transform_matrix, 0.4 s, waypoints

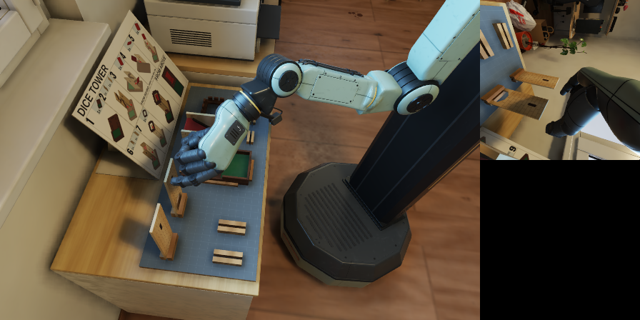R 667 -79 971, 70 -45 -56, 54 84 0, 53, tips 19 7 149, 19 106 150, 8 52 90, -13 48 80. Base. Camera 735 295 1527, -26 -49 -83, -90 44 3
matrix: -0.476 0.538 0.696 0.667 0.301 0.843 -0.446 -0.079 -0.826 -0.003 -0.563 0.971; gripper: 0.053; thumb: 0.019 0.007 0.149; index: 0.019 0.106 0.150; middle: 0.008 0.052 0.090; ring: -0.013 0.048 0.080
base: 0.000 0.000 0.000

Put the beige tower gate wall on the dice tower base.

matrix: -0.476 0.538 0.696 0.671 0.301 0.843 -0.446 -0.082 -0.826 -0.003 -0.563 0.871; ring: -0.013 0.048 0.079
